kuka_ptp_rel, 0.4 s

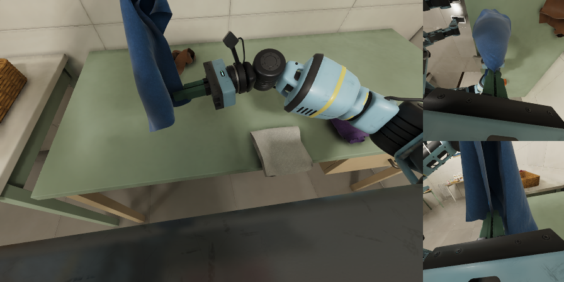R joints 91 36 -69 99 138 -39 -70, 499 23 999, -7 99 -14, 100 8 1, 2. L joints 134 22 -66 80 111 -101 144, 508 53 1197, 0 -38 -93, 97 -23 10, 2. Torso joints 392. Base. Head -8 58. Camera 188 -10 1281, 52 -7 -85, -14 -99 0

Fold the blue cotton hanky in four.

R: PTP_REL {A1 4.25, A2 1.98, A3 -2.69, A4 1.57, A5 -1.61, A6 0.49, A7 4.20}
R: GRIP(0.0)
L: PTP_REL {A1 -1.48, A2 3.08, A3 1.59, A4 2.27, A5 0.28, A6 0.16, A7 -4.48}
L: GRIP(0.0)
